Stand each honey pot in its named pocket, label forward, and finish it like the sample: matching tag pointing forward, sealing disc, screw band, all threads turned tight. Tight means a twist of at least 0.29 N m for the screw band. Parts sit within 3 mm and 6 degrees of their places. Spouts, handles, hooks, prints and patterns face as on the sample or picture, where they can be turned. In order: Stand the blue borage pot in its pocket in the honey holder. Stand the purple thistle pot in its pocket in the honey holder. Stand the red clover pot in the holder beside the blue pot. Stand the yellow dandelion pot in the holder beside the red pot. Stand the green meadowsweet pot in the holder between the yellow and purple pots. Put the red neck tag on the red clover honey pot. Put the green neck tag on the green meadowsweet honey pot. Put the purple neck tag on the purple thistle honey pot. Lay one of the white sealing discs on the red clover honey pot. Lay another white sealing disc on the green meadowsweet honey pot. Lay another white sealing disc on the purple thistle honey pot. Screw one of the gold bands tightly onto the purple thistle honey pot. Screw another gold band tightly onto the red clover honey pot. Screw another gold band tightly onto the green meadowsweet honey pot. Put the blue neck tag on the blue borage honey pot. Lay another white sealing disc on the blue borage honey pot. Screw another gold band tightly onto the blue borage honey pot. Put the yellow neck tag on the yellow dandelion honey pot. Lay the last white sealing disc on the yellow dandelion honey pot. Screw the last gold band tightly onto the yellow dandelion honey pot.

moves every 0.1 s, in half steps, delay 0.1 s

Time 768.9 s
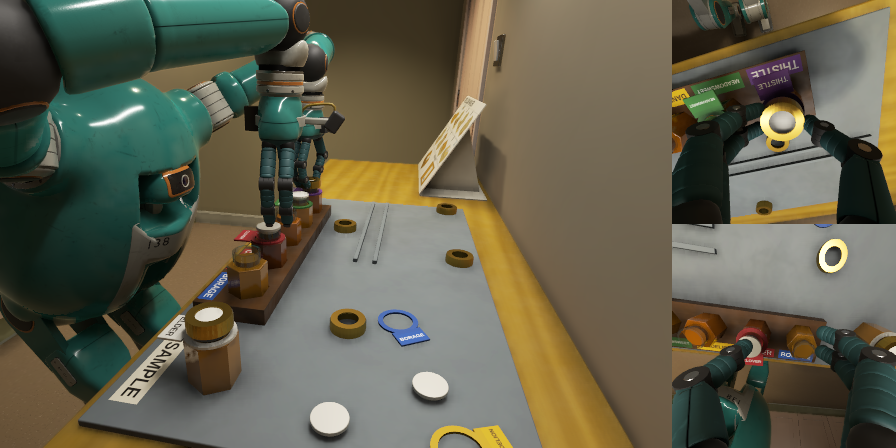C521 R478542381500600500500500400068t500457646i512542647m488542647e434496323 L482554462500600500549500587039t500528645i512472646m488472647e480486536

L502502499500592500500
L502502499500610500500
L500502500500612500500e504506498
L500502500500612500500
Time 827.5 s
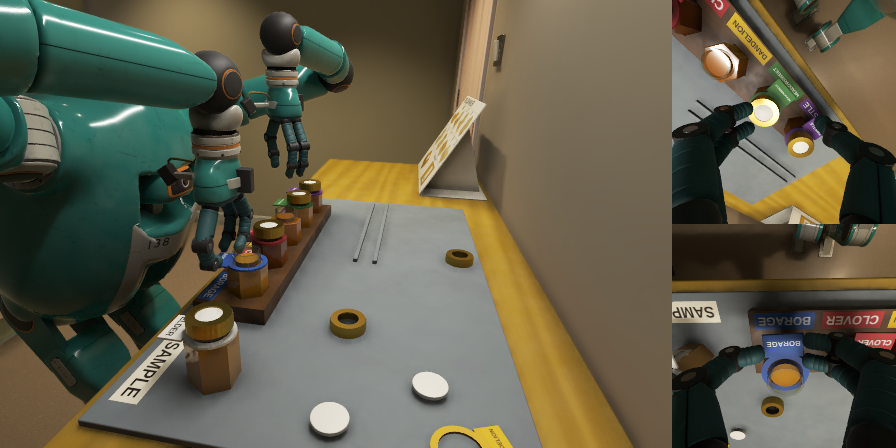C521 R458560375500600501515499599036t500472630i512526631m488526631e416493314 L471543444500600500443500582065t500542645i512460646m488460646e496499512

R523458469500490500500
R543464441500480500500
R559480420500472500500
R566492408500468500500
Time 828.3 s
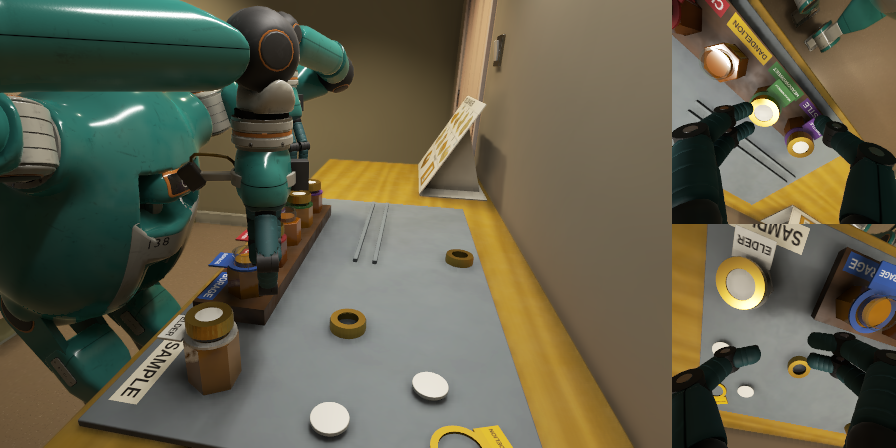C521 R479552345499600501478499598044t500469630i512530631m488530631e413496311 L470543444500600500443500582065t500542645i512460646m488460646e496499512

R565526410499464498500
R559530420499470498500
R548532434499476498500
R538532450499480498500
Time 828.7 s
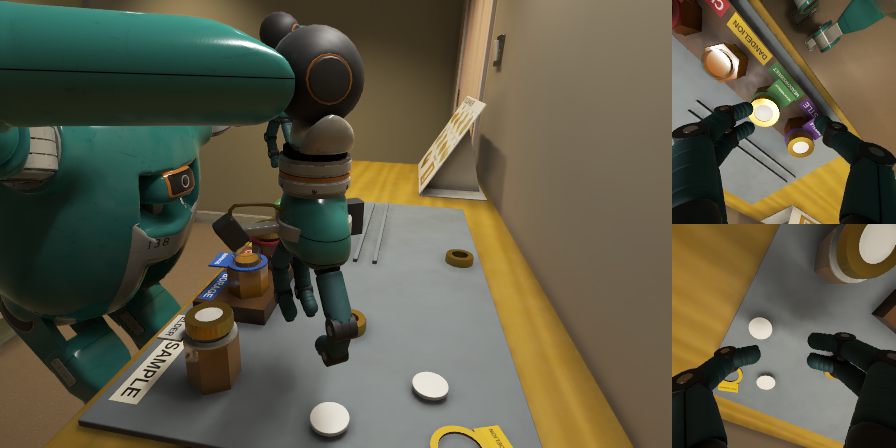C521 R492558326499600501455499590044t500469630i512530630m488530631e419500312 L471543444500600500443500582065t500542645i512460646m488460646e496499512

R523532471497488499500
R511528486497494499500
R505516496
R500506500
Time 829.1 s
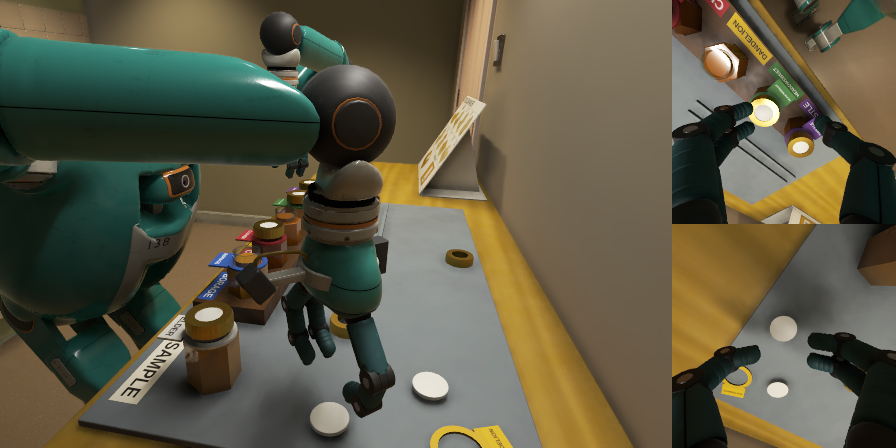C521 R496564320499600500448500586044t500469630i512530630m488530631e423503313 L471543444500600500443500583065t500542645i512460646m488460646e496499512

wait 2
Ri500500501
Rt500496505i500505506m500505505
Rt500482514i500519514m500518513
Rt500467516i500534516m500534516
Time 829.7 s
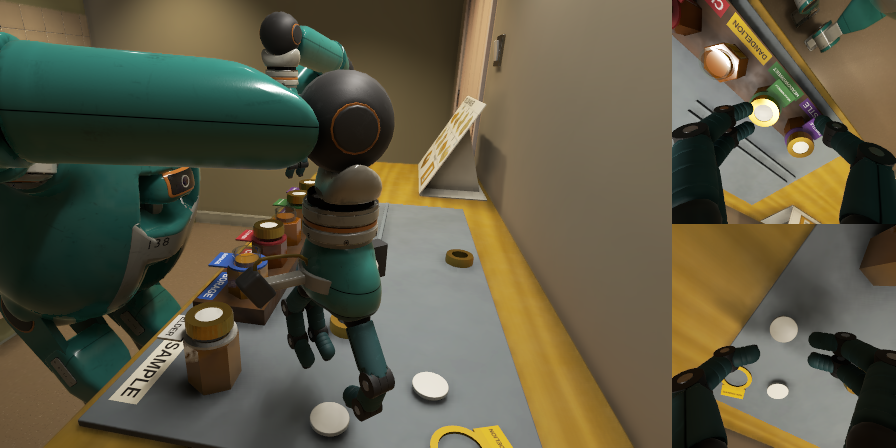C521 R496565320499600500448500586049t500466633i512533634m488533634e423504313 L471543444500600500443500583065t500542645i512460646m488460646e496499512

Rt500467511i500537510m500537510
Rt500476503
Rt500485499i500512499m500512499
hold
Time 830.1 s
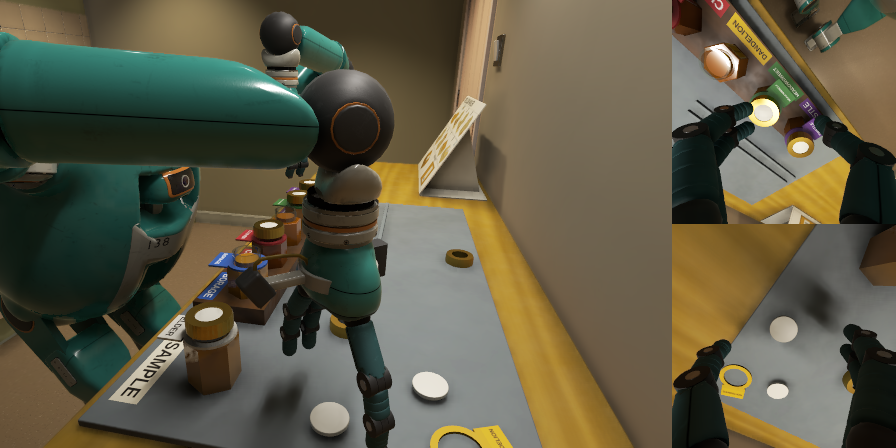C521 R496565320499600500448500586124t500431647i512572647m488572647e423504313 L471543444500600500443500582065t500542645i512460646m488460646e496499512

Rt500496499m500501500
Rt500505500i500496500m500495500
Rt500512500i500488500m500487500
R499502498502500499500t500512500i500488500
Rt500510500i500489500m500489500
R499502498t500507500i500489500m500489500
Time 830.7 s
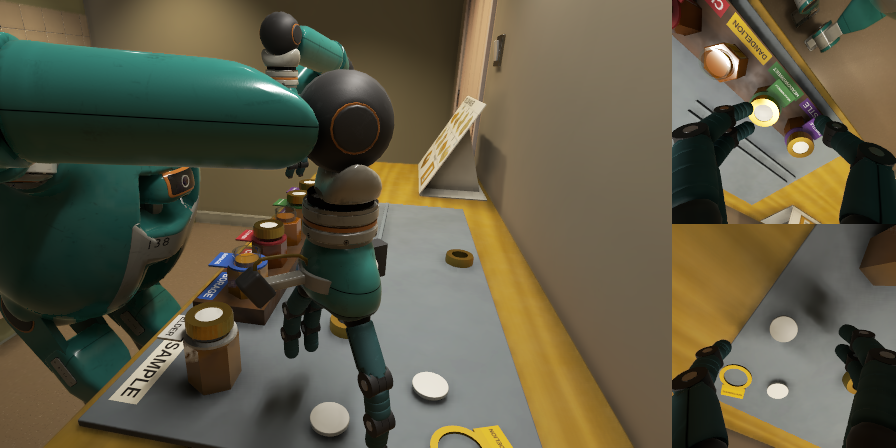C521 R496565320500600500448500586111t500435646i512563647m488563647e423504313 L471543444500600500443500582065t500542645i512460646m488460646e496499512

R500502500t500505500i500489500m500488500
R499502498t500505500i500489500m500489500
R499502498t500506500i500489500m500488500
R499502498t500507499i500489500m500488500
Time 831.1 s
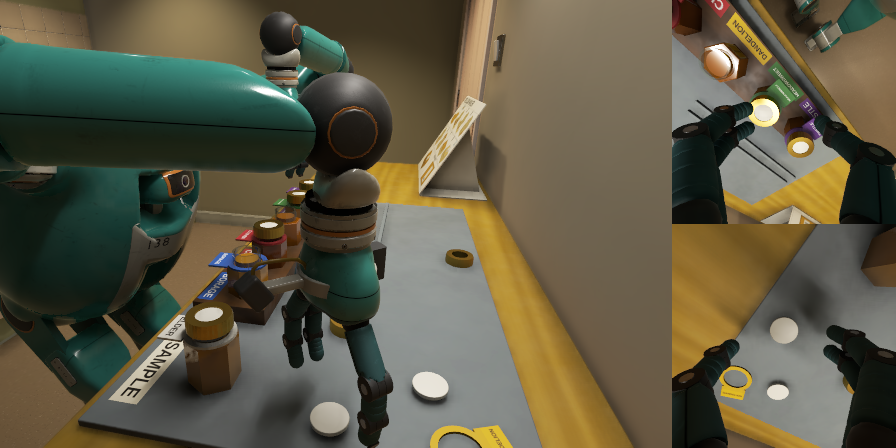C521 R496565320500600500448500586091t500443646i512551647m488550647e422504313 L471543444500600500443500582065t500542645i512460646m488460646e496499512

R499502498t500508499i500489500m500488500
R499502498t500509500i500488500m500488500
Rt500509500i500488500m500490500
R500502500t500509500i500495500m500495500
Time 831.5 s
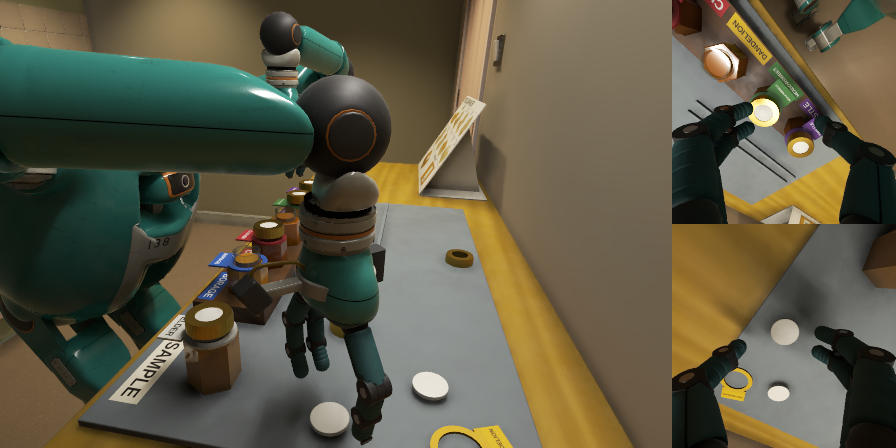C521 R496566320500600500448500586069t500451645i512539647m488537647e422504313 L471543444500600500443500582065t500542645i512460646m488460646e496499512

R499504498t500509500i500495500m500496500
Rt500511500
Rt500502500i500497500m500497500
R500502500t500505499i500494499m500494499
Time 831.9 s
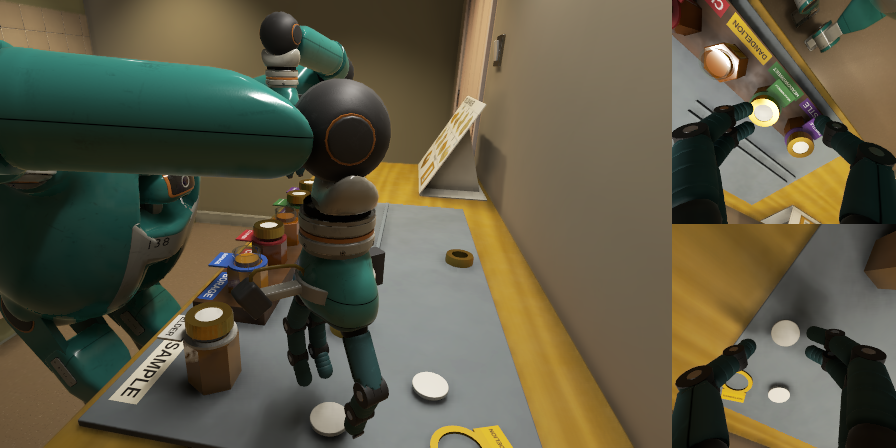C521 R496566319500600500448500586051t500463646i512531647m488530647e422504313 L471543444500600500443500582065t500542645i512460646m488460646e496499512

Rt500501500i500499500m500499500
R500502500t500506499i500496499m500497499
R500502500t500503500i500502500m500503500
Rt500503500
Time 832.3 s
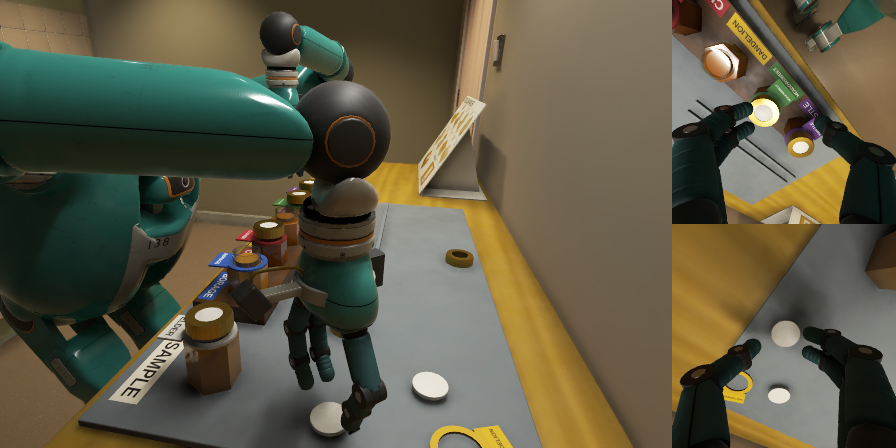C521 R496567319500600500448500586043t500467645i512527646m488527646e422504313 L471543444500600500443500582065t500542645i512460646m488460646e496499512

R500502500
R500504500
hold
R500502500
hold
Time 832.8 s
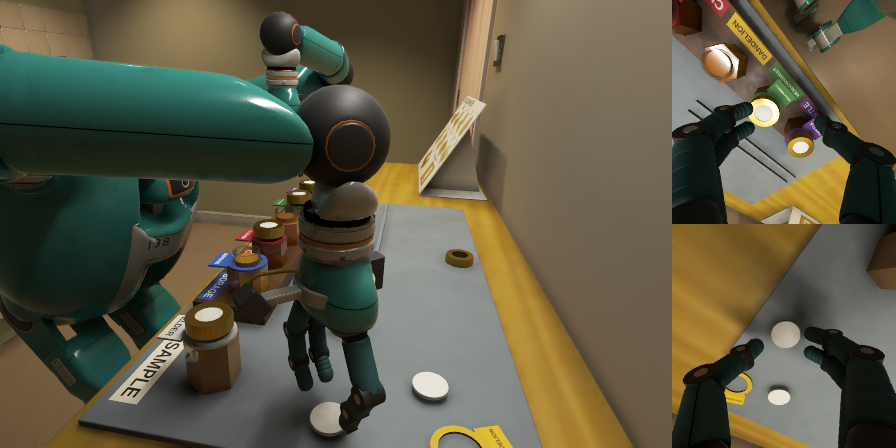C521 R496567319500600500448500586043t500469645i512529646m488530646e422505313 L471543444500600500443500583065t500542645i512460646m488460646e496499512

R500504500
R500512500
R500520500
R500524500
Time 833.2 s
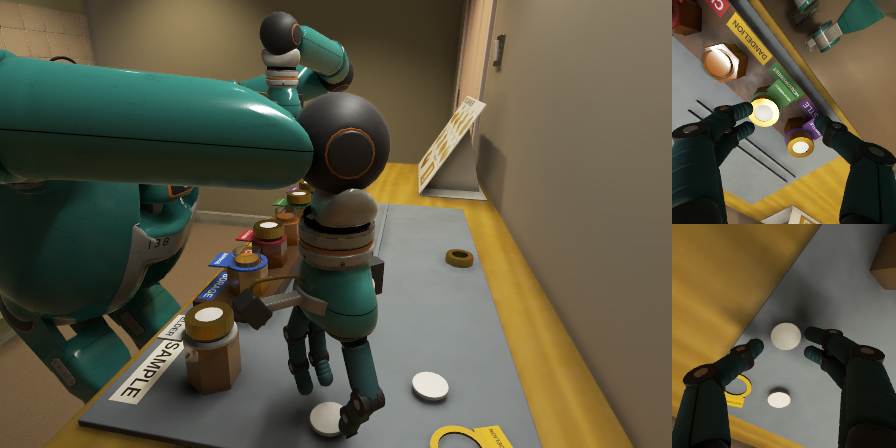C521 R496569319500600500448500586043t500469645i512529646m488530646e422505313 L471543444500600500443500583065t500542645i512460646m488460646e496499512

R501524502
R501520502
R500512500
R500506500
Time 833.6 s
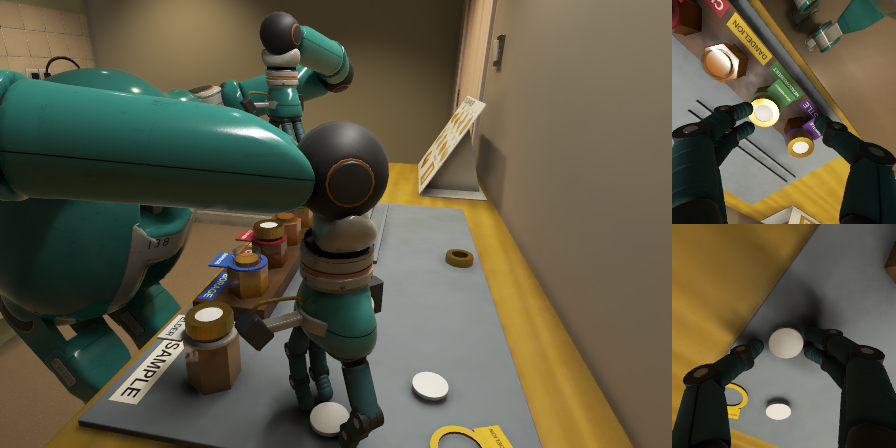C521 R496574319500600500448500586043t500469645i512529646m488530646e423507312 L471543444500600500443500582065t500542645i512460646m488460646e496499512

hold
hold
R500502500t500504500i500495500m500495500
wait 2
R498502501500498500500t500505500i500496500m500496500
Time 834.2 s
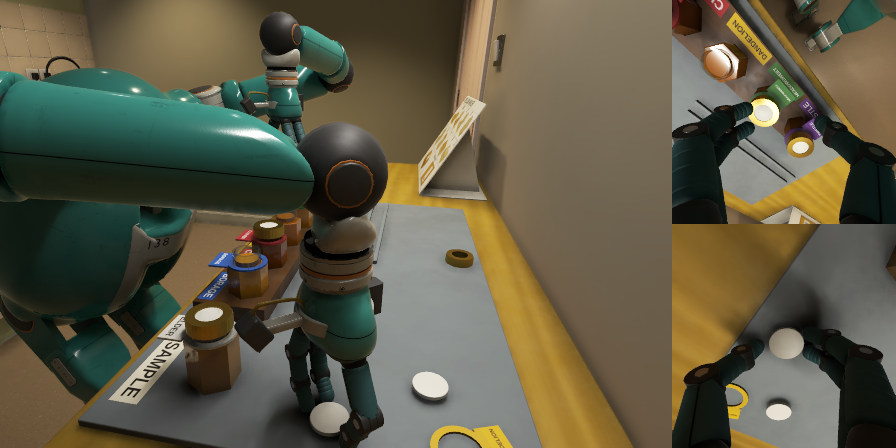C521 R496574319500600500448500586039t500470645i512527646m488527646e423507312 L470543444500600500443500583065t500542645i512460646m488460646e496499512

hold
R498500501500500500500t500501500i500499500m500499500
R500496500t500504499i500497499m500497499
R500488500
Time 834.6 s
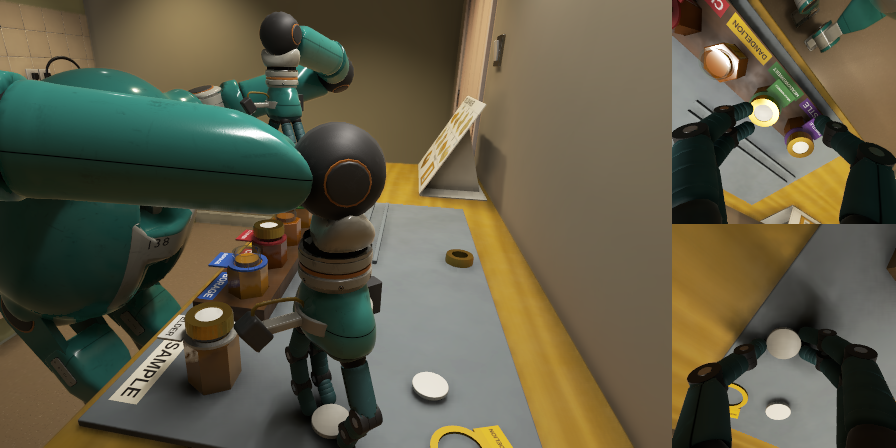C521 R496574319500600500448501585034t500473646i512524646m488524646e422507312 L470543444500600500443500582065t500542645i512460646m488460646e496499512

R497474504t500504499
R494464510e492478502
R485456528m500498500
R473450549501500502500
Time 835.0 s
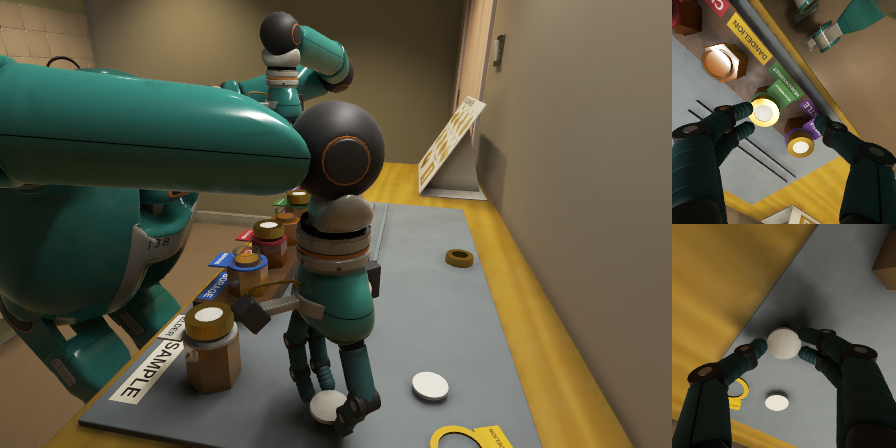C521 R495569320500600500448500585032t500473645i512523646m488523646e422505312 L471543444500600500443500582065t500542645i512460646m488460646e496499512

R460446569
R454446583
R448452590
R447458593
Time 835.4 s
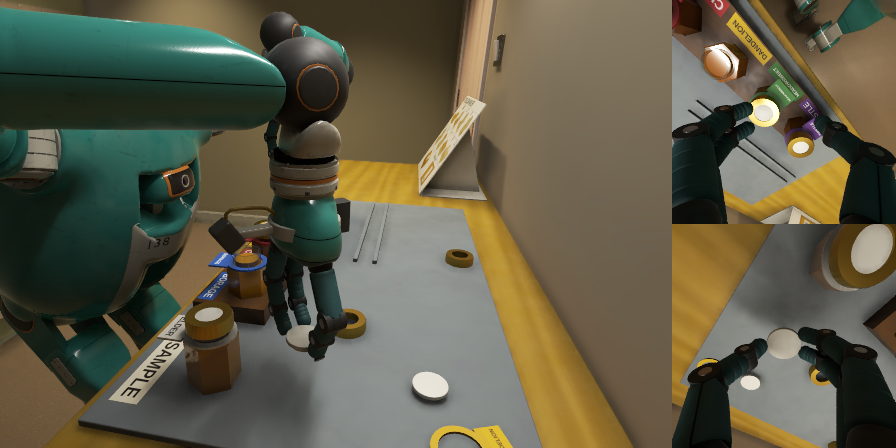C521 R488558334500600500448500585032t500474645i512523646m488523646e417499312 L471543444500600500443500583065t500542645i512460646m488460646e496499512

R446462595
R445466596
R447476593e506476513
R454484583e510474515
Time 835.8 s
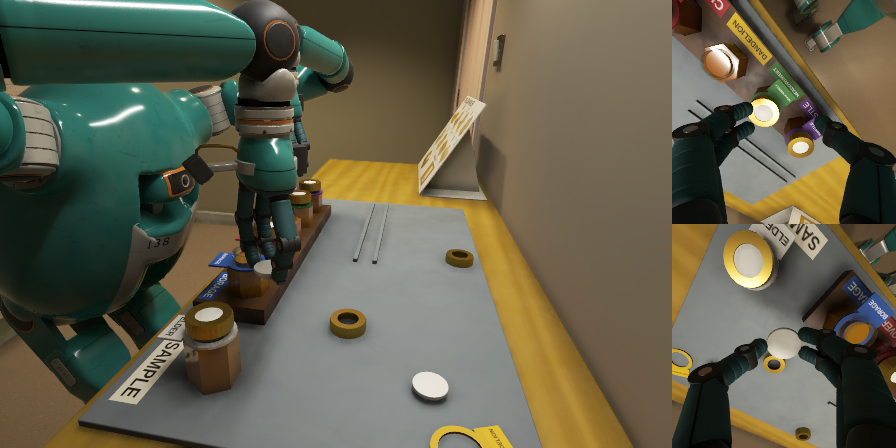C521 R476549355500600500448500585032t500474645i512523646m488523646e415495313 L471543444500600500443500582065t500542645i512460646m488460646e496499512

R461494570
R467504556
R481516534
R491520518500500500500
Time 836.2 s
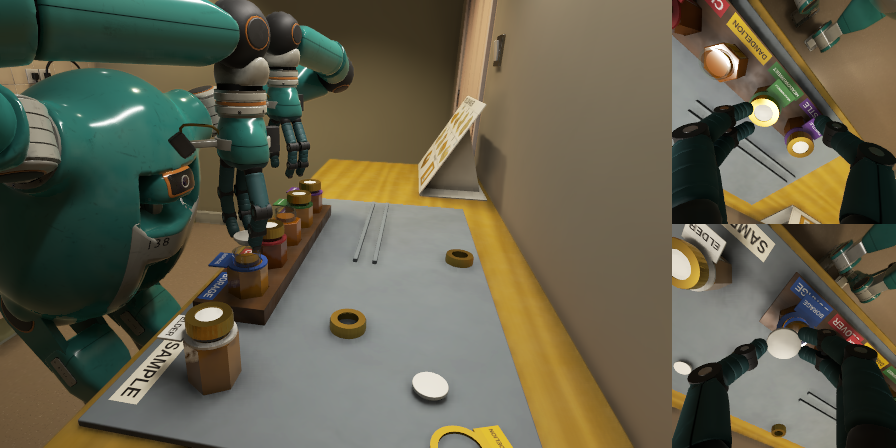C521 R467548371500600500448500585032t500474645i512523646m488523646e418491315 L471543444500600500443500582065t500542645i512460646m488460646e496499512

R496516506
hold
hold
hold
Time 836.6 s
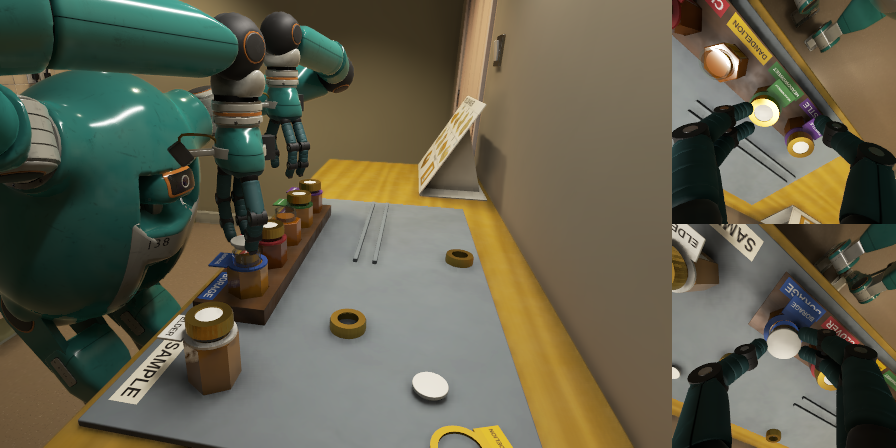C521 R466551373500600500448500585032t500474645i512523646m488523646e419491316 L471543444500600500443500583065t500542645i512460646m488460646e496499512

R502502499
R503504501
R504508503
R503510501
R500512500
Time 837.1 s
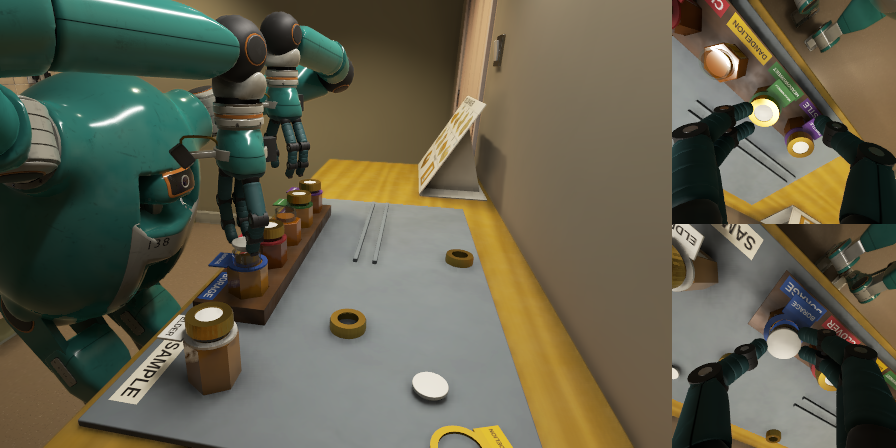C521 R467551373500600500448500585032t500474645i512523646m488523646e419492316 L471543444500600500443500582065t500542645i512460646m488460646e496499512

R500510500
R500508500
hold
hold
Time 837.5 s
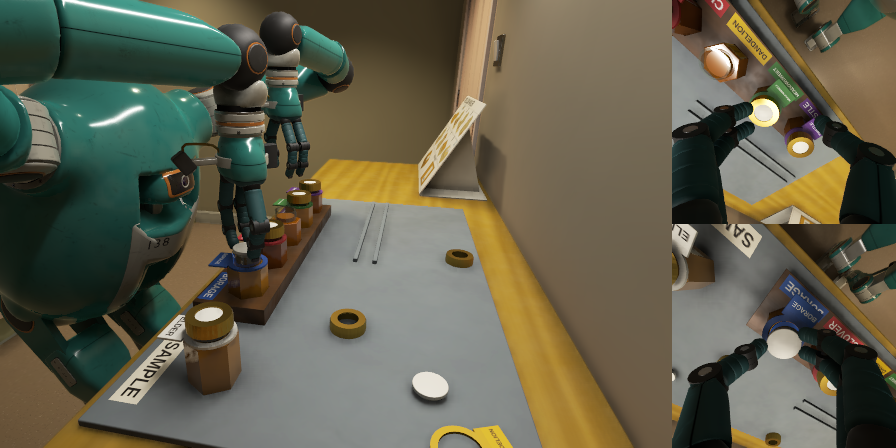C521 R467554373500600500448500585032t500474645i512523646m488523646e420492316 L470543444500600500443500582065t500542645i512460646m488460646e496499512

hold
Rt500502500i500499500m500498500
R500498500t500501500i500500501m500500501
Rt500498500i500502500m500502500
R502494499t500497500i500503500m500503500
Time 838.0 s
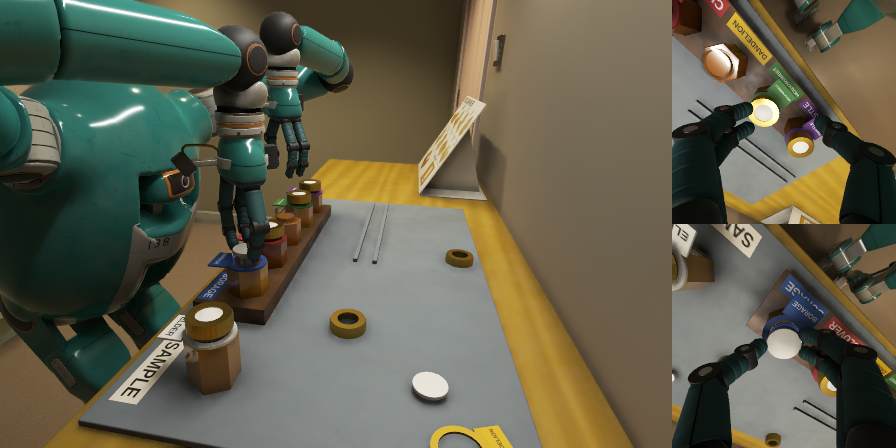C521 R467554373500600500448500585033t500473645i512523646m488524647e420492316 L471543444500600500443500582065t500542645i512460646m488460646e496499512

R502478499500494500500t500495499i500504499m500504499
R505460497500482500500t500492500i500509500m500509500
R529456490500452500500t500485500i500516500m500516500
R551464482500422500500t500488500
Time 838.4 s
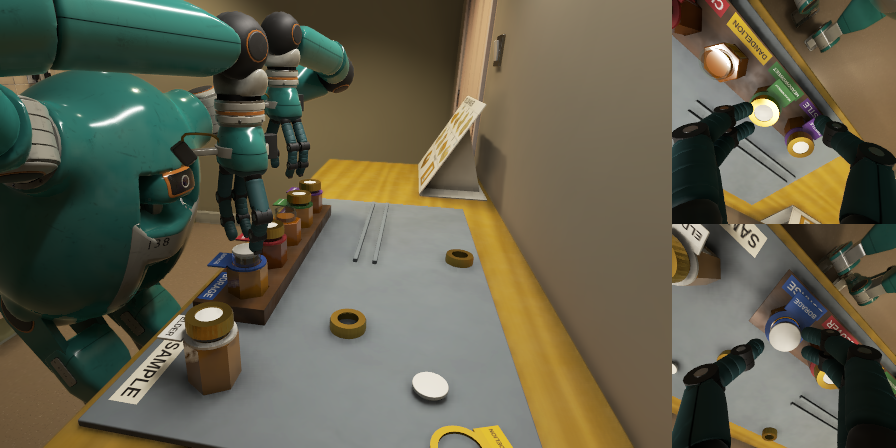C521 R467549373500600500443500582042t500469645i512528646m488528646e419491316 L471543444500600500443500582065t500542645i512460646m488460646e496499512

R562484476501406502500t500492500i500510500m500510500e529506513
R564500475500402500500
R562510476500404500500
R558516478500404500500
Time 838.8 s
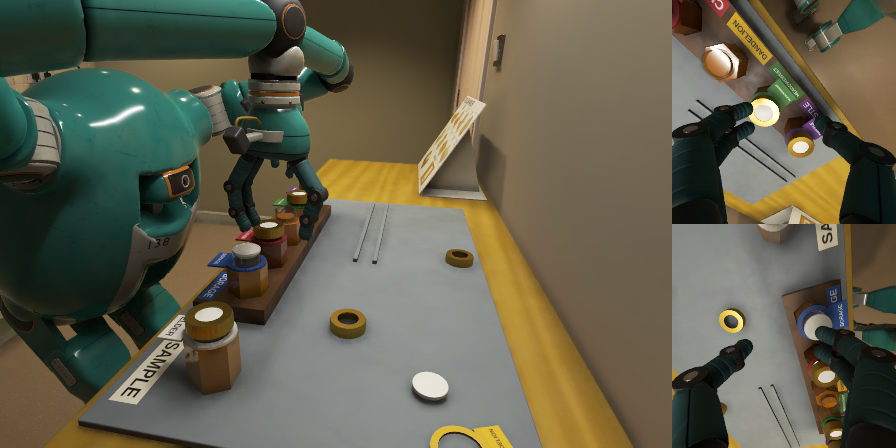C521 R480544368500600500405500532067t500457645i512541646m488541647e425493318 L471543444500600500443500582065t500542645i512460646m488460646e496499512

R557524481502402499500
R555528480501402497500e528522511
R553534481501402497500e525522510
R549540483501404497500e525524510
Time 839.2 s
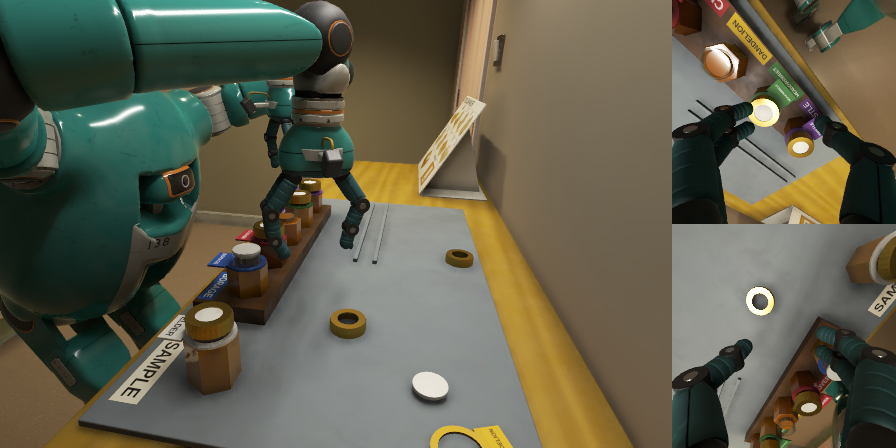C521 R492549364499600500408499461068t500457645i512542646m488542647e432498321 L471543444500600500444500583065t500542645i512460646m488460646e496499512

R542550486500408500500
R531556487500416500500
R519550493502438499500
R507536496501464497500
